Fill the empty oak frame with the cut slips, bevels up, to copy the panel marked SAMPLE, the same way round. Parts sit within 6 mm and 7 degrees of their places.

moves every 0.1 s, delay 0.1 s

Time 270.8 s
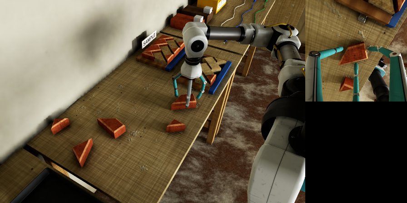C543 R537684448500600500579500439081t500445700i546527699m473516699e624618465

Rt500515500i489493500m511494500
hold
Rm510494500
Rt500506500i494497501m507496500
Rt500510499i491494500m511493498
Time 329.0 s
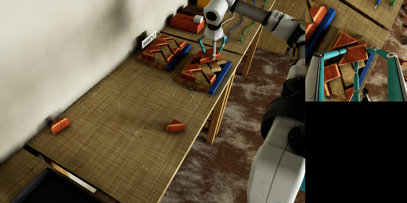C543 R575672522517593533586503449060t500458700i536524700m480512702e643614458

R501497495
hold
hold
hold
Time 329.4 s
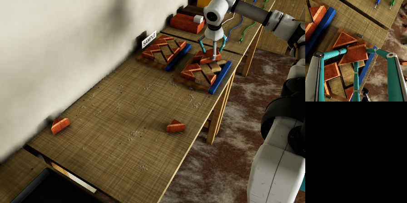C543 R576672522517593533586503449060t500458700i536524700m480512702e643614458

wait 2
R499495504497497499500
R497493509495496499500
R496489511496496499500
R495486508498497500500
R494483503497499501500
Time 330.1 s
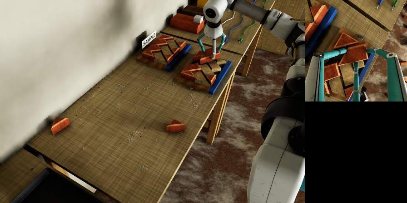C543 R575670525517594530588500452060t500458700i537524700m480512702e640614459

R491483501495500503500
R485487500491500505500
R480492499488500507500
R476497498486500508500
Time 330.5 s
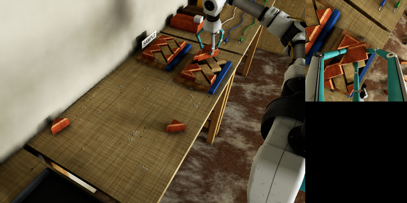C543 R571666525513597523588499453060t500458700i537524700m480512702e635614461

R474501497485500509500
R477504496486500508500
R482504496488500507500
R489503497492500505500
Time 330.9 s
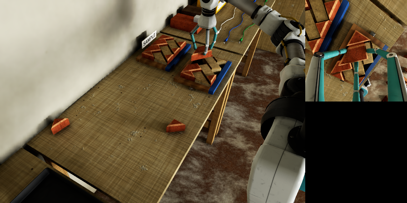C543 R563667524504600507588499453060t500458700i537524700m480512702e628614464

R494502498496500503500
hold
hold
hold
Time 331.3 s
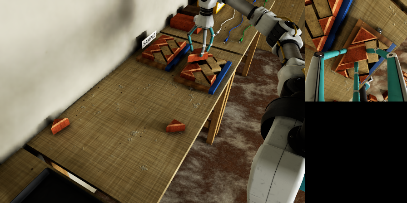C543 R559669523500600499588500453060t500458700i537524700m480512702e625615465

R501497498500500500500
hold
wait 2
R500498497500501500500
R500500497501502500500
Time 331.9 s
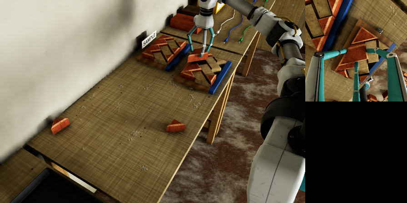C543 R559669523500600499588499453060t500458700i537524700m480512702e625615465

R500502497501503500500
R501503497
R500504498
R500505498
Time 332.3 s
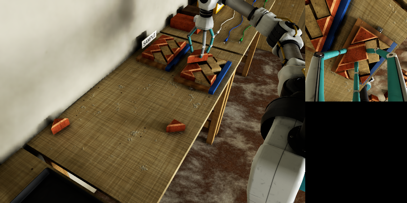C543 R560671522500600500587500450060t500458700i537524700m480512702e626616464

R500505498
R500504498
R500504498
R500504498
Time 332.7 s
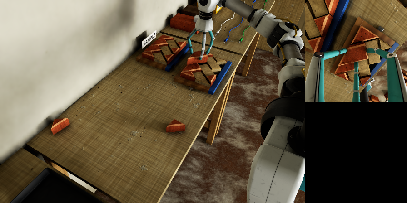C543 R559674522500600500587500450060t500458700i537524700m480512702e626616464

R500505498
R500504498
R500504498
R500503498
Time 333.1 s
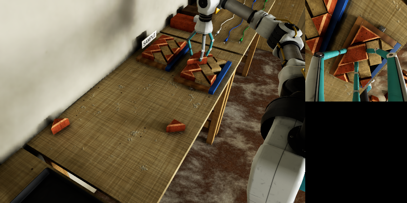C543 R559676522500600500587500450060t500458700i537524700m480512702e627617464

R502503499
R503501499
R504500499
R504498499
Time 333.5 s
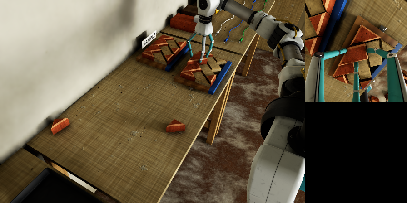C543 R560678523500600500587500450060t500458700i537524700m480512702e627617464

R504498499
hold
hold
hold
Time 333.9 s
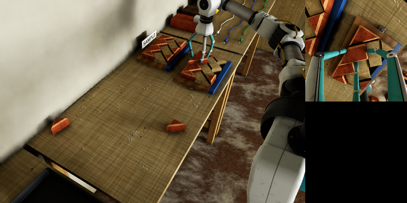C543 R561678523500600500587500450060t500458700i536524700m480512702e628617464

R501498499
R500499498
R499500498
R499502498
R499502498
R499503498
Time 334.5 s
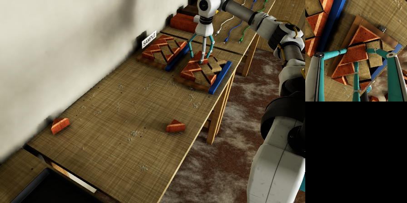C543 R561680523500600500587500450060t500458700i537524700m480512702e628618464

R499503498
R500504498
R500503498
hold
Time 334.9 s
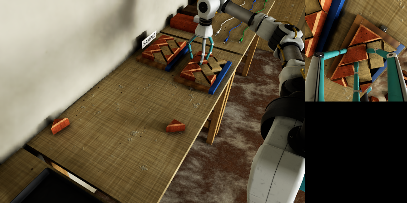C543 R560682523500600500587500450060t500458700i537524700m480512702e628618464

R500499498
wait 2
Rt500486500i508505500m494503500
Rt500481500i514508500m490506500
Rt500479500i517510499m488507500
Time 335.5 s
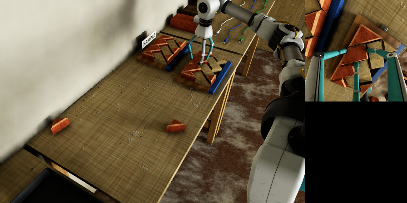C543 R560682523500600500587499450064t500453700i538524700m480512701e628618464

R501500498t500491499i518511499m486509501
R501500498t500504500i507504500m485509502
Rt500508500i494497501m487509503
Rt500507500i489494501m491507503
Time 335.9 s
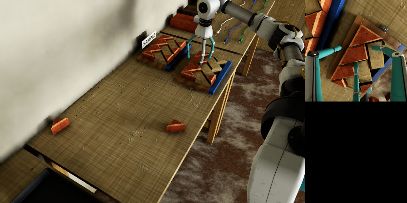C543 R560682523500600500587500450088t500441700i555534700m477514700e628618464

Ri489494500m494506503
Ri486491499m496505503
Rt500501500i491494500m498505503
Ri499499500
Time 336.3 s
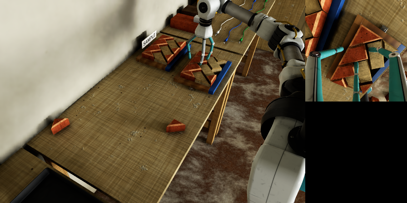C543 R560682523500600500587500450074t500446700i542527700m477514701e628618464

Ri505503501m496506503
Ri509506500m495507502
R501500498i504503500m493508502
R501492498i500501500m491508501e498495501
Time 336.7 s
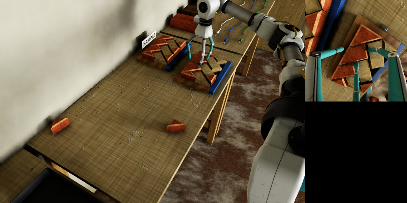C543 R560681523500600500587500450075t500447700i545528700m479514702e627618464

R501482498i497498500m490508501
R501476498m489508500
R501476498t500501500i500498500m501497498
R501485498m505494498
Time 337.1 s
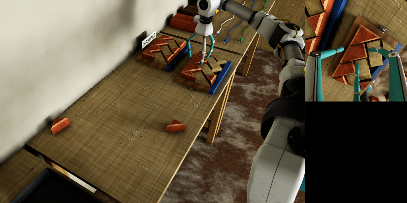C543 R560676523500600500587500450082t500447700i543527700m468522703e627616464

Rt500502500m506494498
Ri501500499
Rm502498499
hold
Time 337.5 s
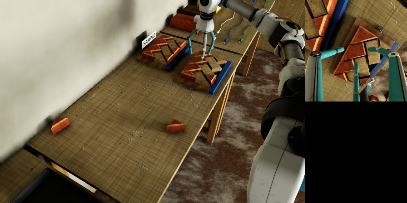C543 R561674523500600500587500450075t500448700i544526699m475515700e627615464

B501501500
B504508500
Ri500499500 B510521500
B518536500
B523547500
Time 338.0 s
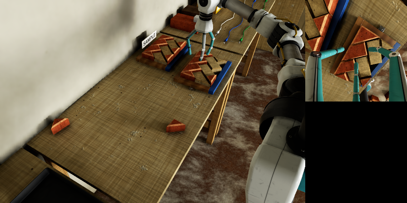C543 R556675521500600499587500450075t500449700i544526699m475515700e620615460

B525551500
R498496496501500500500 B524548500
B521539500
B514526500
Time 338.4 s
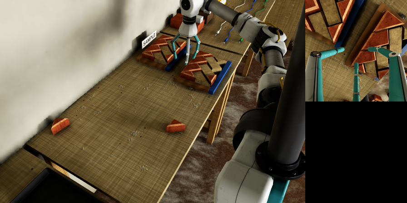C543 R534673508501600501587500451075t500448700i544526699m475515700e600615450

B506511500
hold
hold
hold
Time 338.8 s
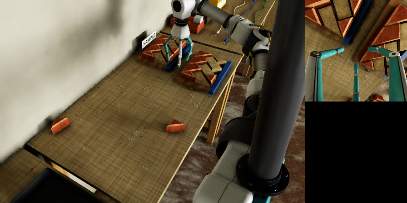C543 R531674507500600500587500450075t500449700i544526699m475515700e598616449

hold
hold
R490495490500503500500t500503500i497499500 B500500500
R479495483500506500500t500508500i493496500
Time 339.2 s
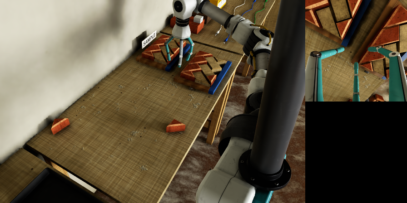C543 R531674508500600500587500450075t500449700i544526699m475515700e598616449

R464495473500510500500t500512500i490494500
R453497465500513500500t500512500i490494500
R446497459500515500500t500512500i490494500
R443498458500515500500t500506500i495497500
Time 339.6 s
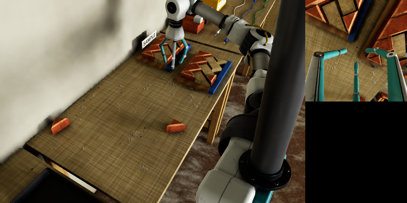C543 R519673499500600500580500440058t500462700i534519699m475515700e592616450

R443498458500516500500t500508498i490494498m510494497
R443498457500516500500t500502500i499499500m500500499
R443498457500516500500t500501500i499500500m499500500
R443498457500516500500t500511498i487493497m509494497
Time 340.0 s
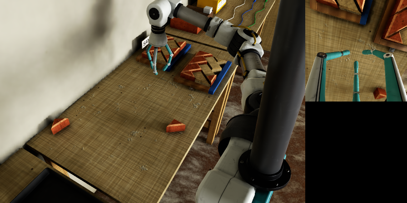C543 R499673485500600501568500426044t500470699i526515699m479512698e579618452

R443499458500516500500t500502500i499499500m497501500e455501501
R443499458500516500500t500505499i495497499m504498499
R443499458500516500500t500494501i506503502m491505502
R443498458500516501500t500497501
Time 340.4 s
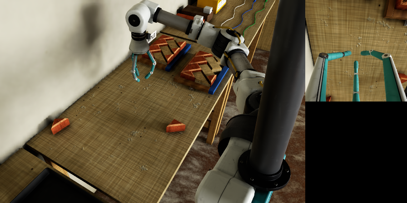C543 R480673471501600500553500415036t500475698i522512698m480511698e563618452

R443498458500516501500
R444498458500516501500
R444498457500516500500
R443499457500516500500
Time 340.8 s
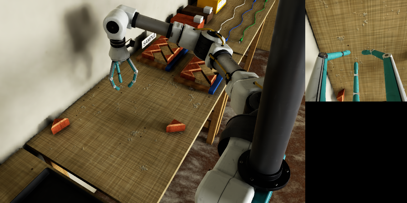C543 R460673457501600500535500407045t500471700i524514699m475514699e545618449

R443499457500516500500
R443499458500516501500
R444498458500516501500
R444498458501516501500
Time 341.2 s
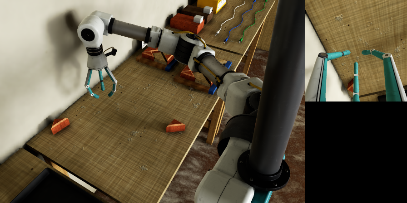C543 R441673443501600500517499401045t500471700i525514699m475514699e526618441

R443498457501516500500
R443499458501516500500
R445499458500515500500
R447499460500515501500
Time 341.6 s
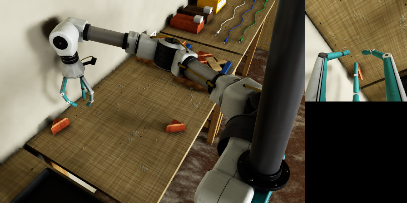C543 R421673429502600500498500400045t500471700i525514699m475514699e506615427

R453499464501513501500
R461501470501511501500
R472503479501508501500
R483504486
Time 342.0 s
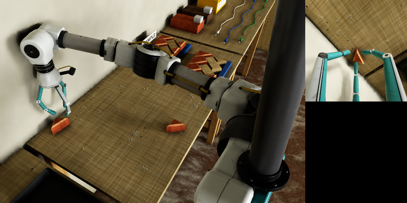C543 R406673417502600500483500401045t500471700i525514699m475514699e493612411

R491504492
R495504496500501500500
hold
hold
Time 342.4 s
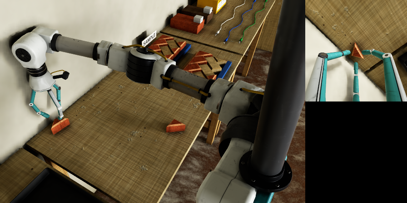C543 R403674415500600500480500402045t500471700i525514699m475514699e490612408

hold
hold
R499503498
hold
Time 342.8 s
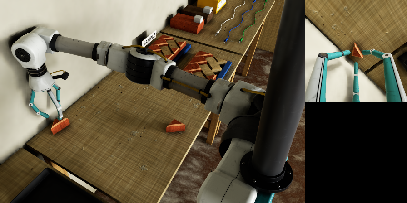C543 R403674415500600500479500402045t500471700i525514699m475514699e490612408

hold
hold
R498510498
R498517499501499500500
R498525499
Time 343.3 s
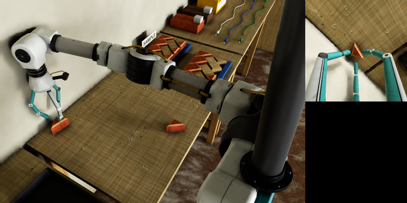C543 R403676415500600500480500402045t500471700i525514699m475514699e490613408

R498525500
R499521499500500500500
R500517499
R500511500
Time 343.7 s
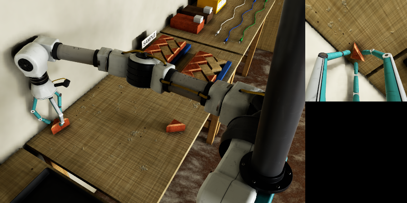C543 R402683415500600501480500402045t500471700i525514699m475514699e491617409

R500507500
hold
hold
hold
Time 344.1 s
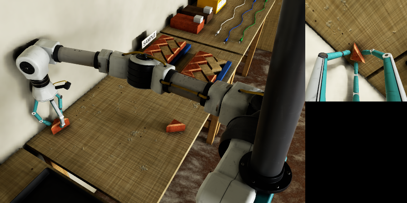C543 R402685415500600500480500402045t500471700i525514699m475514699e491617409

Rt500511500i491495500m510495500
hold
Rt500509500
Rt500508499i495497500m504498500
Rt500511499i492495500m507496500
Rt500513497i489493499m510494499
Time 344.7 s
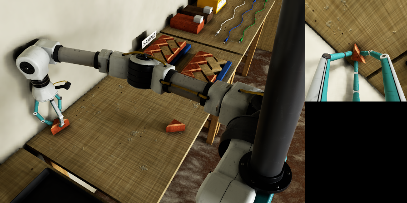C543 R402685415500600501480500402029t500480701i518511701m482511701e491618409

Rt500515496i487491497m512493498
Rt500517494i485489495m515492496
Ri484489494m517491494
hold
hold
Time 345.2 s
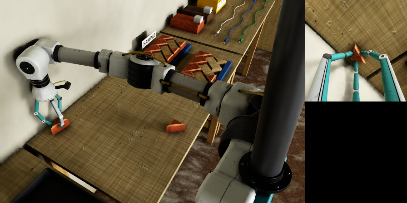C543 R402685415500600500480500402028t500481700i518511701m483510701e491618409

hold
R500489500
R501476501
R506459504
R499500499500500500500
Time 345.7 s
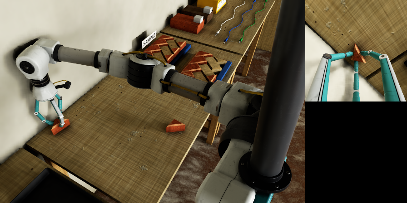C543 R403682415500600500480500402028t500482700i519512701m483511701e491616410

hold
hold
hold
hold
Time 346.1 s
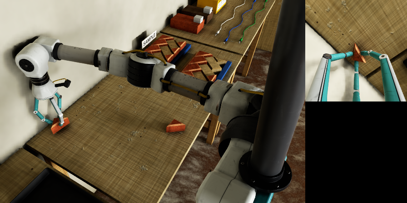C543 R403682415500600500481500402028t500482700i519512701m483511701e491616409

R502501498
R510499493
R522495487
R539485483
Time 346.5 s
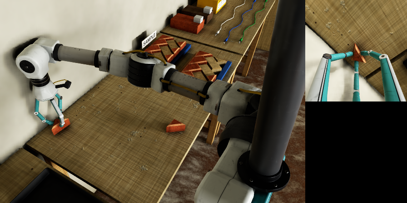C543 R405683413501600500480500402028t500482700i519512701m483511701e494618413

R553476482
R559470487500499500500
R561468493e546494542
R563470503499498499500e549488540
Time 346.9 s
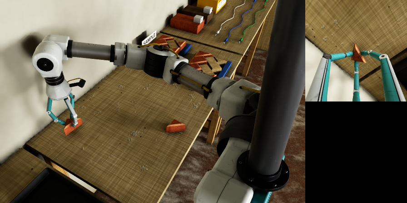C543 R423675409500600501481501402028t500482700i519512701m483511701e509619429

R564476514499498499500e554483539
R563484524e558484537
R562489530499498499500e560490533
R560493535e559497528
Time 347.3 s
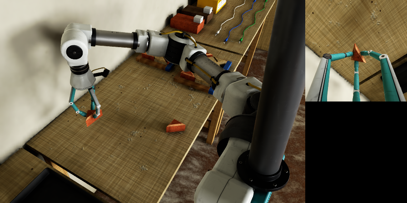C543 R445668416499600501483501401028t500482700i519512701m483511701e528613442

R559495538499498499500e561501524
R558498539499498499500
R557499539500498499500
R557499540500498499500
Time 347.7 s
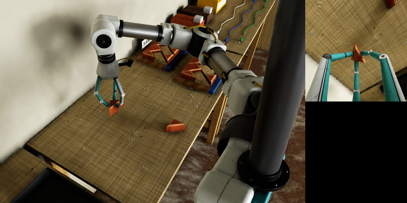C543 R464668429500600500486500401028t500482700i519512701m483511701e549614450

R557498540500498499500
R557499540500498499500
R557499540500498499500
R557499539500498499500
